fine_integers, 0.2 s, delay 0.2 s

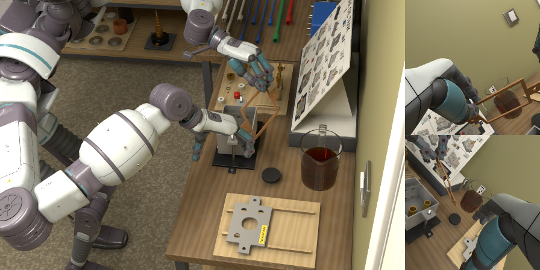R 665 -277 1040, 0 0 -100, 94 34 0, 118, tips 21 -12 152, 30 127 154, 6 127 154. L 742 -32 1080, 52 -21 -83, -78 28 -56, 0, tips 21 -49 152, 33 -66 154, 9 -67 154. Base. Camera 934 -1411 2238, -19 69 -70, 98 20 -7
66545,-27678,103952,18077,25686,1,11827,2114,-1152,15248,2956,12696,15442,565,12734,15444,74214,-3176,107965,-15578,22437,-7019,0,2127,-4875,15235,3345,-6606,15444,869,-6739,15395,0,0,0

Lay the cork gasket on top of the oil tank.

66520,-27651,103948,18074,25680,-14,11827,2113,-1165,15321,2994,12781,15435,564,12758,15442,70450,-2087,106929,-15152,19610,-8920,0,2334,-6460,14651,3165,-5749,15105,810,-6030,15066,-5,14,0
